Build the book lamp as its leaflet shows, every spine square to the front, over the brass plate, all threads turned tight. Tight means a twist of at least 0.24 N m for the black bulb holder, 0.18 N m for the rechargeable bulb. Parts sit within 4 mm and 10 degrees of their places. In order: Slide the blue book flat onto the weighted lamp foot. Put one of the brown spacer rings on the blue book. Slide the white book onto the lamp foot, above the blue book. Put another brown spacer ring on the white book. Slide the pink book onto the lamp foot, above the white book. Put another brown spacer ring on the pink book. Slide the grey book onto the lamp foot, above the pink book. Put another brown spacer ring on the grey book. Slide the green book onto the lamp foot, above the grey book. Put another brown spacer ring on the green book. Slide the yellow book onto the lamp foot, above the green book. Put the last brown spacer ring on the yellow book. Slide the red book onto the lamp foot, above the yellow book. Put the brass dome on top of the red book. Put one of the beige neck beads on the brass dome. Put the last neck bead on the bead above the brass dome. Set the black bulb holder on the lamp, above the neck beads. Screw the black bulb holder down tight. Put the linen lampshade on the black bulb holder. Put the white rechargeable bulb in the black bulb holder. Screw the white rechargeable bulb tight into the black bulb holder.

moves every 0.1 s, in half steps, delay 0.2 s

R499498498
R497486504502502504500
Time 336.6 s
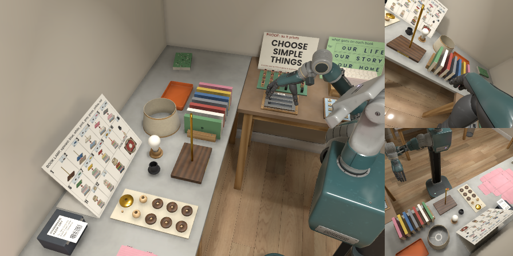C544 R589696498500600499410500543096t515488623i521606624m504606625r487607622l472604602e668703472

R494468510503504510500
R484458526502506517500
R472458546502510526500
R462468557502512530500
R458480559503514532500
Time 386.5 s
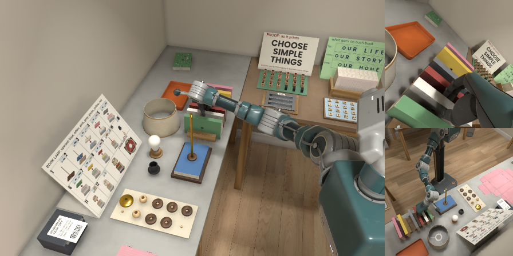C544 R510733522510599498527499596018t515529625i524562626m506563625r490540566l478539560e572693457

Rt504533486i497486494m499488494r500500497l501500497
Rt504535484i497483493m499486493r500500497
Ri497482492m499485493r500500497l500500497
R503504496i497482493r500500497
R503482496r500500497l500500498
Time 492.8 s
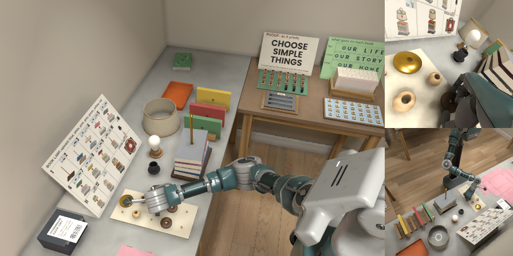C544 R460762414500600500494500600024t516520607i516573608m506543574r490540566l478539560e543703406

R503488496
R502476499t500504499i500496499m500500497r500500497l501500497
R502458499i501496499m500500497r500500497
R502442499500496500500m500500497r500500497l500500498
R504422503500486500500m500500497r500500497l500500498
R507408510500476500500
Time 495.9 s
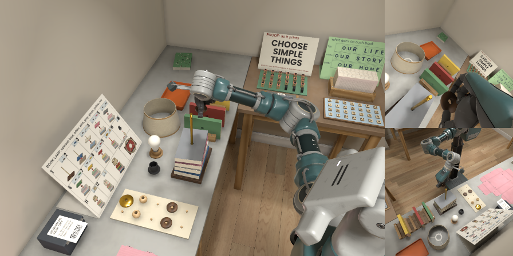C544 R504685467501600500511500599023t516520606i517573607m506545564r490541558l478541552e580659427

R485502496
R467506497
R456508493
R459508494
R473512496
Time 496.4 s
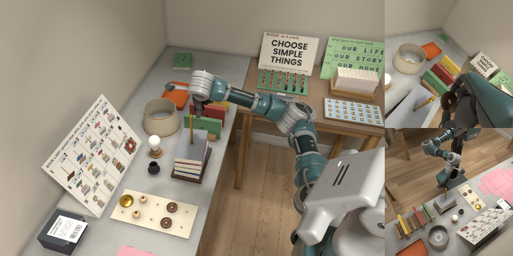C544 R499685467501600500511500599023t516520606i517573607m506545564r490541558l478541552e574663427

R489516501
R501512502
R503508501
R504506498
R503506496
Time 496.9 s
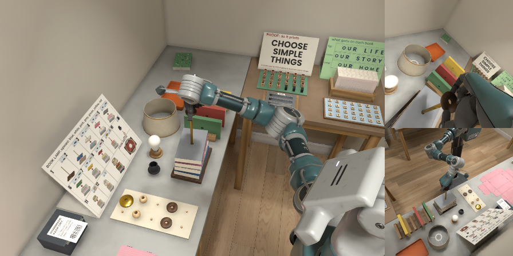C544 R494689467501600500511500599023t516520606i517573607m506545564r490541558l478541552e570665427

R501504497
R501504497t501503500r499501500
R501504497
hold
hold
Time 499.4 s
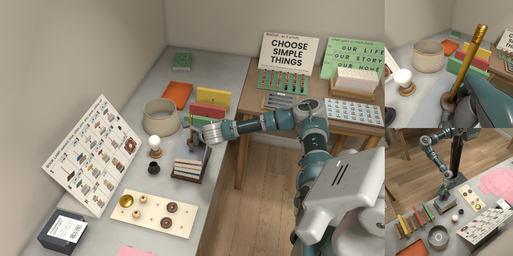C544 R494730468459591505511500599023t517520607i517573607m506545564r490542558l478541552e588657426

R501494497t500501500i500499500
Rt500499500i500501500
Rt500498500i500502500
Rt499497500i500502500
Rt499497500i499503500
Rt499495502i499504502m500499504r500499502l500499502
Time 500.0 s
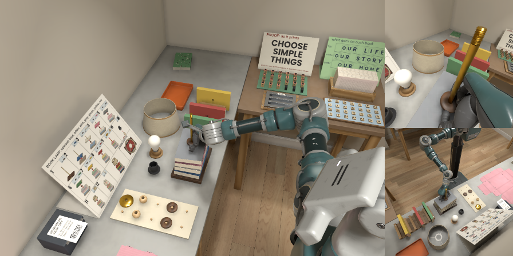C544 R494730468459591505511500599027t517518607i516575608m506545564r490542558l478541552e588657426

Rt499497502m500500506r500498504l501498503
R503496496m500500506r501497504l501499505
R509484495m500500505r501498503
R520472495m500499504r500500502l500499502
R539456494499498498500r500500502l500500502
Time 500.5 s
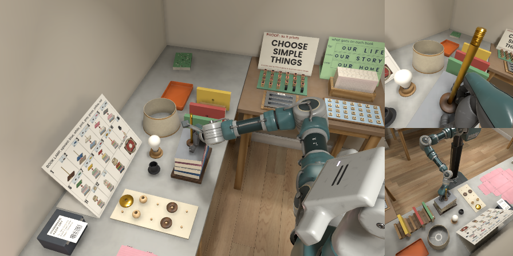C544 R494729467459591505511500599033t515514609i515579610m506544571r491539562l479539557e589656425

R555446490499494494500l500500502
R559430493499490485500r500500502e537420481
R553422494499484476500l500500501
R540420495498482474500r500501501
R533428495499484476500r500501501
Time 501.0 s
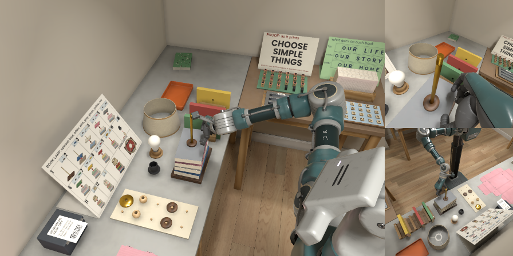C544 R507714466467594502504499600032t515514609i515579610m506543574r490539565l479539559e598638422

R525442496499488480500
R517458498499490485500
R508476498500494491500
hold
hold
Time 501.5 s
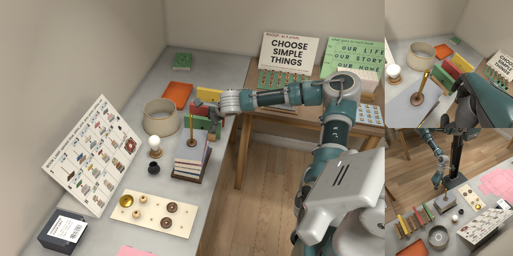C544 R513700466482598498493500600032t515514609i515579610m506543574r490540566l478539559e601629418

hold
Rt500500501i500501502m500500501
Rt501496507i501507509m500501512
Rt503487513i502517514m499510532
Rt499480513i506521511m499539546
Rt499480506i506513505m501559535
Rt499489500i505504501m501543515
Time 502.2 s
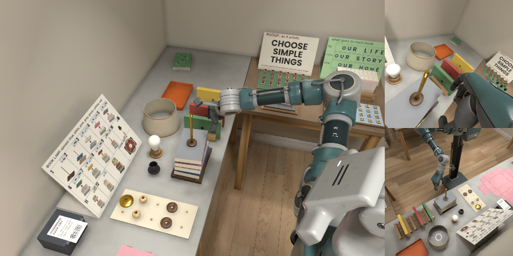C544 R513700466483598499493500600051t517504620i517594623m505548600r490540566l478539559e601629418

Rt500495499i503503499m501525501
Ri502503499m500510499
Rm500506500
hold
hold
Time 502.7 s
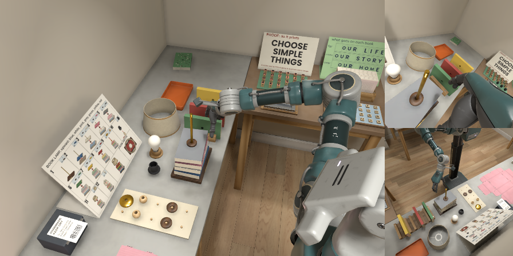C544 R513700466483598498493500600096t515488623i524606624m506605625r490540566l478539559e601629418

hold
B501498500
B505491500
B510482500
B514472500
B518465500
R500500500 B521460501
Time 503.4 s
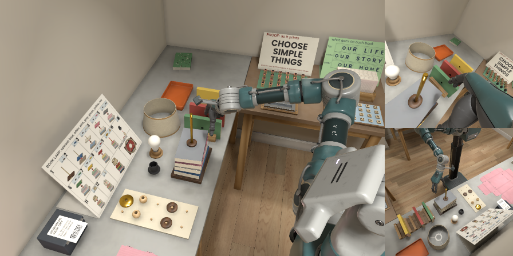C544 R512700471482598499493500600096t515488623i524606624m506606625r490540566l478539559e599629425

B522459501
B521460501
B519463500
B517468500
B513475500
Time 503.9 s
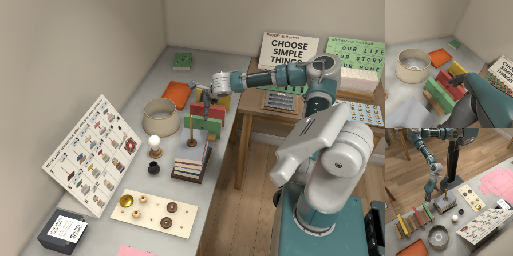C544 R507701494483598498493500600096t515488623i524606624m506606625r490540566l478539559e594629448

B508485500
hold
hold
hold
hold
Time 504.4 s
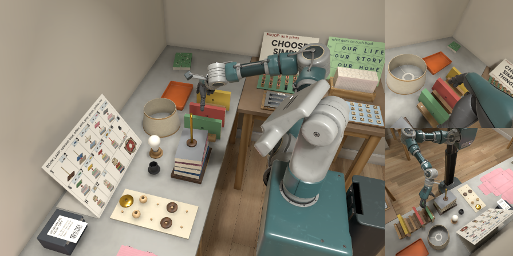C544 R505700504483598498493500600096t515488623i524606624m506606625r490540566l478539559e593629456

hold
hold
hold
hold
hold
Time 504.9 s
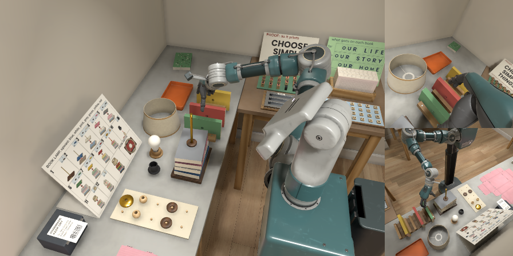C544 R505701504483598498493500600096t515488623i524606624m506606625r490540566l478539559e593629456

hold
hold
R508478498500496491500t500507501i500493501m500497500
R513456500500492482500t500513501i500487501m500491500
R517440503503490474500t500515501i500485501m500488500
R513438504503490467500t499513500i500487500m500488500
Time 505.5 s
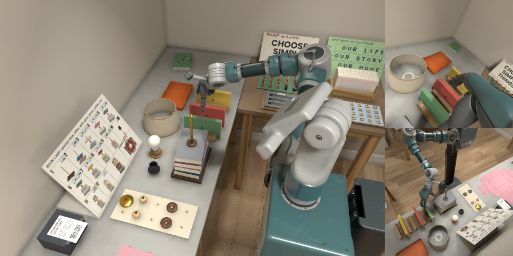C544 R506698504487599498491501600095t516493624i524601625m506604625r490540566l478539559e593628456

R505454511505494462500t499513500i500488500m500488500
R497478513506500463500t500514500i500488500m500488500
R493508513506508472500t500513500i500488500m500488500e453562531
R494526510504512482500t500510500i500488500m500488500e463556523
R497536508503514487500t500509500i500495500m500488500e462526514
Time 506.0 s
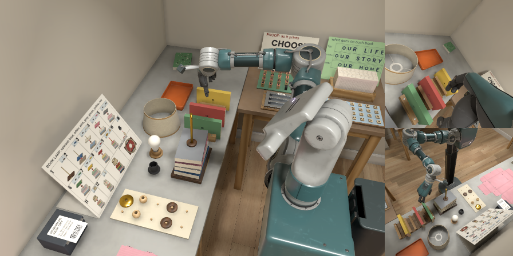C544 R509687507516599501487501599051t515515625i524579625m506584625r490540566l478539559e584634460

R497536508503514487500t500502500i500495500m500489500e456484506
R495556507503520487500t500503500m500495500e433450500
R492580506502528490500i500498500m500499500e408438495
R492594506501532493500t501513497i499494498m500496498r500500498l500500499e399460495
R496592504500530496500t500503500i500498500m500498500r499500500l501500500e405492499
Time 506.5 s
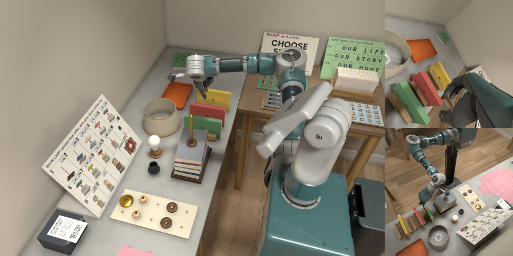C544 R508699510528596500503499600029t515524625i524568625m506569625r490540566l478539559e569629462

R501578502499526498500t500498500i500501500r500500501e430510499
R504556498498520501500m500501501r500500501l500500501e451514500
R503530496499512503500
R503512496
hold
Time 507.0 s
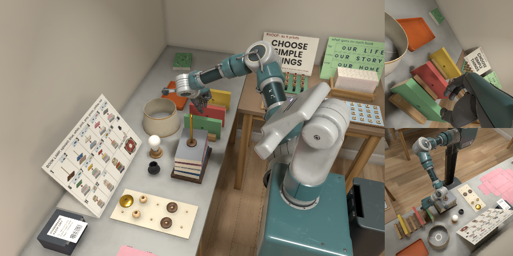C544 R507718511531595493525500597025t515527624i524567625m506567625r490540566l479539559e553629461

hold
R501520502500502500500
R502542504
R502550504
R503542501
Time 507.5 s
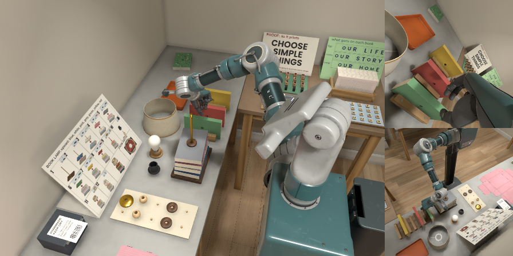C544 R507721511530595492528500596026t515526624i524568625m506567625r490540566l478539560e551630462

R502536499
R503530496
R503518496
hold
hold
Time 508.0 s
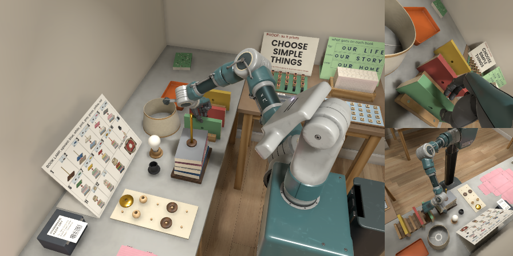C544 R507733512530595491528500596026t515526624i524568625m506567625r490540566l478539560e545635462

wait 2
Rt500502500i500499500m500497500
R501500497t500504500i500493500m500495500
Ri500491500m500495500
R501500497t500504500i500496500m500495500
Rt501505499m500498499
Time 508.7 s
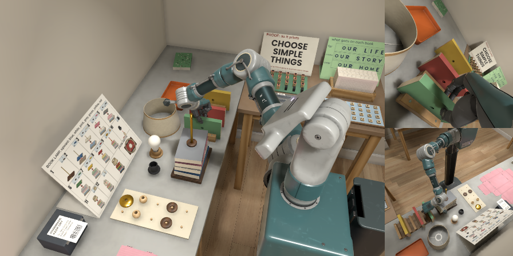C544 R507734512530595492528500596019t515529624i524562625m506563625r490540566l478539560e545635462

Rt502519494i499494497m500493496r500500498l501500498
Rt503530488i498487495m500487493r500500497
Rt504532486i497484494m499484492r500500497l501500497
R501494497t504532486i497484494m499483492r500500497
R501472497r500500497l501500497
R503444496i498483494r500500497
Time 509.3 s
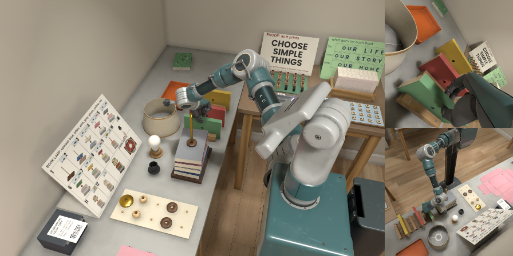C544 R507734512530595492528500596015t515532623i523562625m506562625r490540563l479539557e545635462

R503414496r500500497l500500498
R503398496r500500497l500500498
R501390497
R501396497500502500500r500501498l500501498
R502420499492508502500
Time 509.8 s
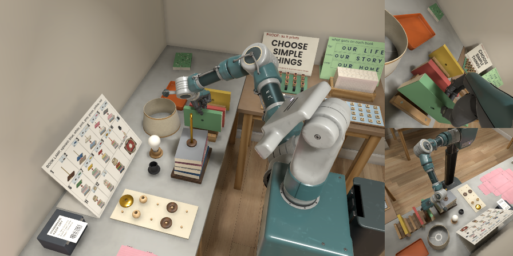C544 R507716512529595492528500596015t515532624i523562625m507562625r491540558l479539553e554627461

R503448501484516504500
R504470503479524506500r499501499l500501499
R502480504476528510500
R503486501475528513500
R504488500475528513500r500502499l500501500
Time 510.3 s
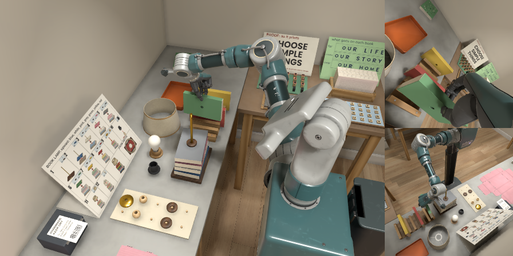C544 R507701512523594477540513591015t515532624i523562625m507561625r490541557l479541551e555625461

R504488500478528514500
R504486500479530515500
R504486498478530518500
R504488498478528518500
R504488498480528519500
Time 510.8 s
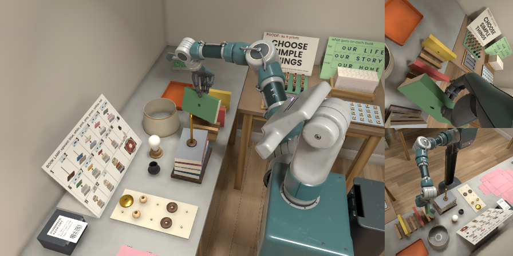C544 R507698512502589453558537572015t515532624i523562625m507561625r490543556l478542551e554629462

R503488496481528521500
R504488496482528522500
R504488494482528522500
R504486494483528524500
R501486493486528525500
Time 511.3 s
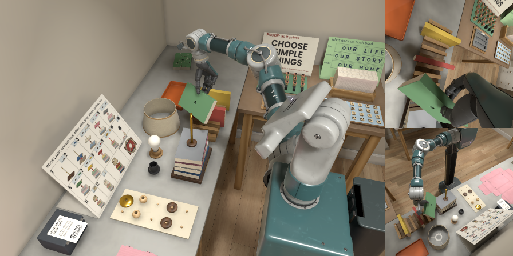C544 R506695512473577442565559548015t515532624i523562625m507561625r490543556l478542551e557633463

R503486492486528525500
R502486490488528526500
R501486488489528528500
R501484488489528528500
R501482488491528527500
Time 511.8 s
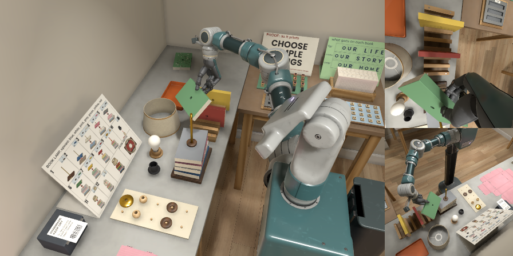C544 R504691511442560444558578524015t516532624i523562625m507561625r490543556l478542551e570639464

R498480487494528528500
R496478484495528530500t503532486i498484494m499485493
R495476482496528531500
R495474480497528530500
R495470480499528530500
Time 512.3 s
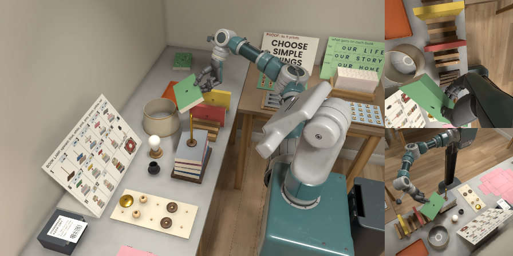C544 R502686510417539459540591505015t516532624i524562625m507561625r490543556l478542551e584660462

R494464479501528529500
R493460477502526530500
R493456477504526530500e520560474
R495456476505524529500
R497466477505520522500
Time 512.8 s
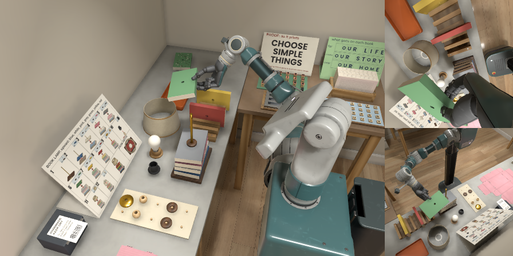C544 R499677506403515482515599498015t516532624i524562625m507561625r490543556l478542551e590681456

R497482481503516519500
R499494489
hold
R501496497501500502500
hold
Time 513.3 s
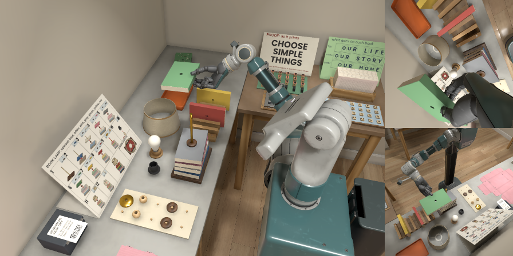C544 R498671503400501496501600500015t516532624i524562625m507561625r490543556l478542551e593689452

B499501500
B496508500
B490520500
B483535500
B477546500
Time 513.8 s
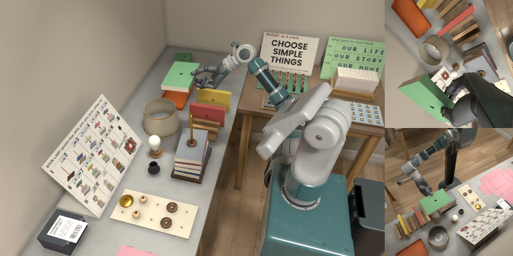C544 R498672502400500497500600500015t516532624i524562625m507561625r490543556l478542551e593689448

B474552500
B474552500
B476548500
B481538500
B488525500
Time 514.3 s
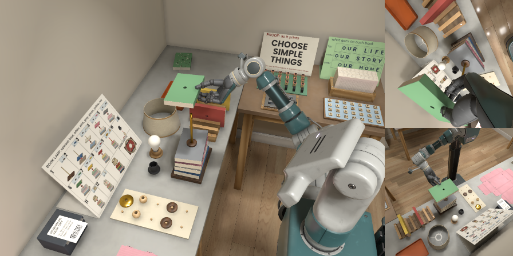C544 R503671473400500496500600500015t516532624i524562625m507561625r490543556l478542551e598689420

B495510500
hold
hold
hold
hold
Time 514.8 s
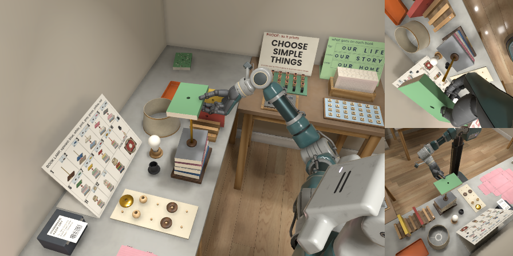C544 R505671465400500497500600500015t516532624i524562625m507561625r490543556l478542551e600689413

hold
hold
hold
hold
R505518497500500504500
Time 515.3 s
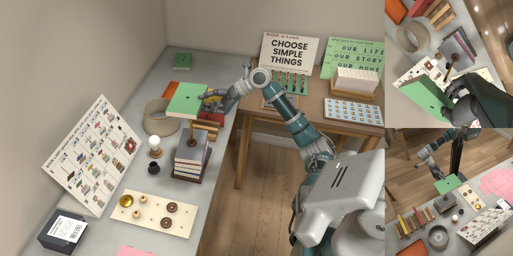C544 R505671464400500497500600500015t516532624i524562625m507561625r490543556l478542551e600689413

R511538499498500510500
R516552501497502513500
R517554503498502514500
R515550499497500513500
R511538499498500510500
